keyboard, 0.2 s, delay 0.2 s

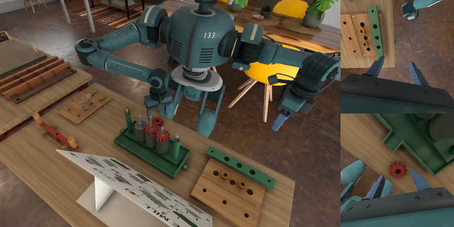R -29 625 591, 0 100 0, -91 0 -41, 70. L 395 449 417, -1 100 -1, 73 1 68, 68. Base. Camera 1475, 3 72 70, 100 -5 0

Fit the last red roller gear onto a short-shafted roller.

R> a1 f11
